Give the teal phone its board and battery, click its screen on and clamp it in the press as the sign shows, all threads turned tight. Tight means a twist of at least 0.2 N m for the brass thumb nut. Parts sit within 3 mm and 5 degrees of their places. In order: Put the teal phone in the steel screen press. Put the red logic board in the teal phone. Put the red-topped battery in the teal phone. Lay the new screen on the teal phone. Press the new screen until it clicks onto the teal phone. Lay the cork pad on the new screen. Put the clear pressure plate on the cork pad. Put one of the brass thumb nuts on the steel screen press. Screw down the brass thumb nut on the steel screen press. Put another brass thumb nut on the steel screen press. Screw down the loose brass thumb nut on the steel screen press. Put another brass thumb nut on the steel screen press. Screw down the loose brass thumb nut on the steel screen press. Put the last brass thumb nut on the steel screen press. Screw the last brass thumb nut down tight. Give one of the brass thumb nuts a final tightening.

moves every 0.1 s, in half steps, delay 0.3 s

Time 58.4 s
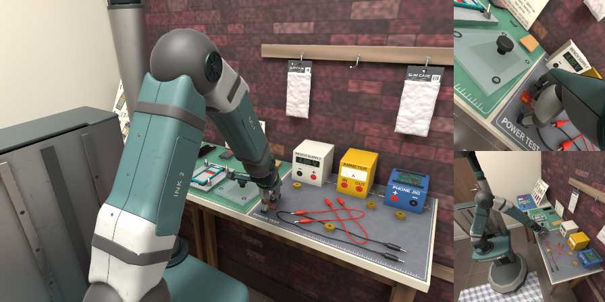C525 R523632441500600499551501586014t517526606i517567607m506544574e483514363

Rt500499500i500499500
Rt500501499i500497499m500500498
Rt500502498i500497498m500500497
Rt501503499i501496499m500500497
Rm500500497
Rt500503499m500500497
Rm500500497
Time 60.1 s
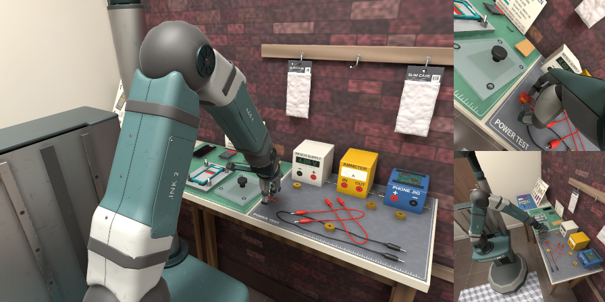C525 R525622441500600499551501586011t517528607i518565608m506544565e480511358

R561500520500506500500
R536500509500504500500
hold
R507500495
hold
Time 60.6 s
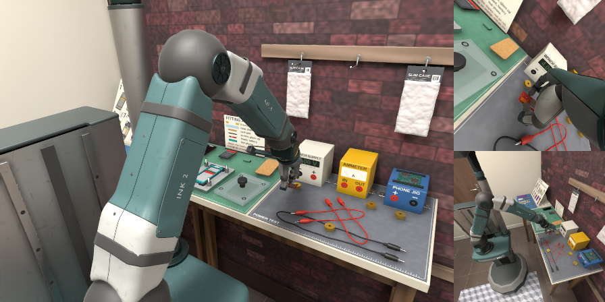C525 R540618448499600498556502582011t517528607i518565608m506544565e487516363

hold
hold
B497500500
B489500500
B478500500
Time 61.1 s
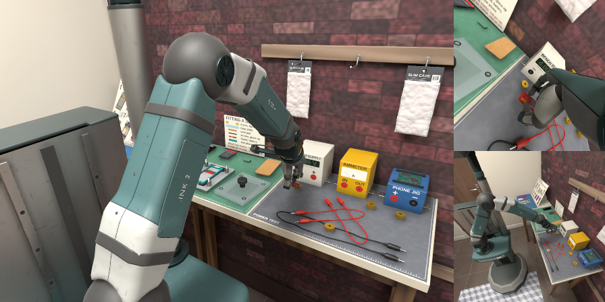C525 R541618448499600498557502582011t517528607i518565608m506544565e487516363

B465500500
B455500500
B446500500
R504502497 B439500500
B434500499
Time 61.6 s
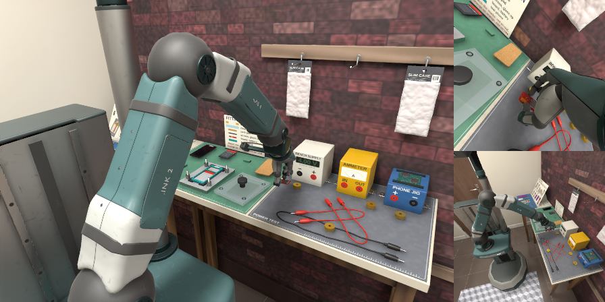C525 R532618454499600498557502582011t517528607i518565608m506544565e480516368

B433500499
B433500500
B435500500
B439500500
B446500500
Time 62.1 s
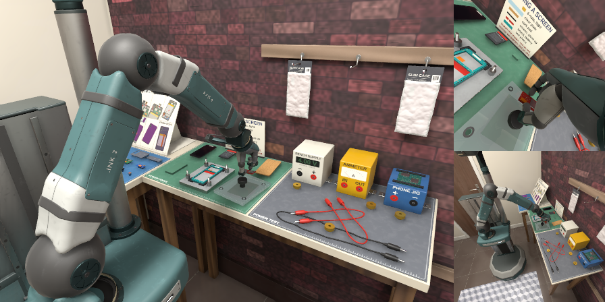C525 R506618473499600498557502582011t517528607i518565608m506544565e454516386

B455500500
B465500500
B477500500
B489500500
hold
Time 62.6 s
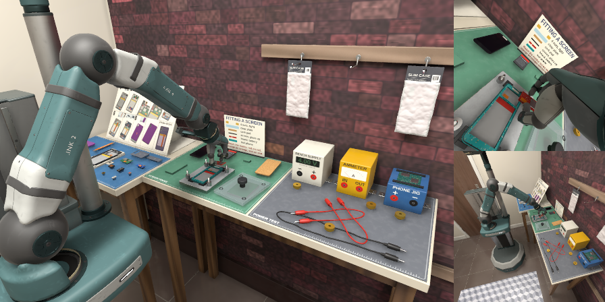C525 R481618491499600498557502582011t517528607i518565608m506544565e427516405

hold
hold
hold
R499518504
R497536510502500502500
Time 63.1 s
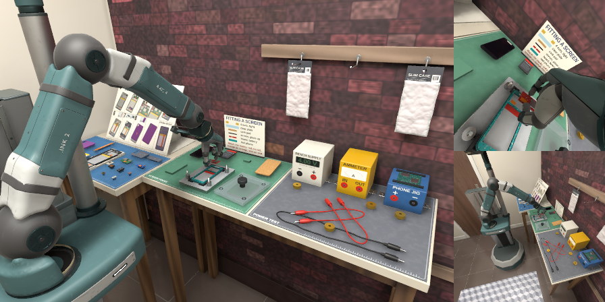C525 R480618492499600498557502582011t517528607i518565608m506544565e425516407

R497540508
R498530502
R500520498500500500500
R500514500
R500508500
